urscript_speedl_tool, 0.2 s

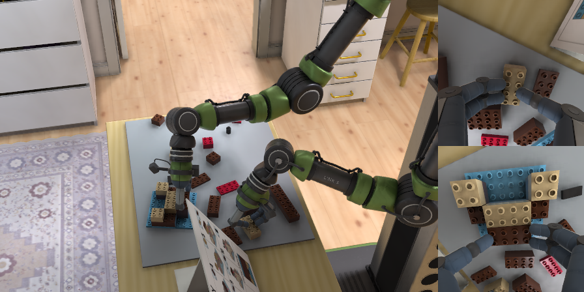R -99 1151 1011, -1 100 0, 5 0 100, 50, tips 0 -34 129, 12 34 130, -12 33 131. L 85 1174 944, 0 100 0, -87 0 -50, 14, tips 0 16 129, 12 -15 131, -12 -16 131. Base. Camera 1200, 0 68 73, 100 0 0

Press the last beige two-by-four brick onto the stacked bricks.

speedl(in_tool([0.000, 0.001, -0.003, 0.00, 0.00, 0.00]), a=5) # right
rq_move(184) # right
set_thumb([0.000, 0.000, 0.000]) # right
set_index([0.000, -0.002, -0.008]) # right
set_middle([0.000, 0.000, 0.000]) # right
speedl(in_tool([0.000, 0.000, 0.000, 0.00, 0.00, 0.00]), a=5) # left
rq_move(255) # left
set_thumb([0.000, 0.000, 0.000]) # left
set_index([0.000, 0.000, 0.004]) # left
set_middle([0.000, -0.005, 0.004]) # left
set_base([0.000, 0.000, 0.00])
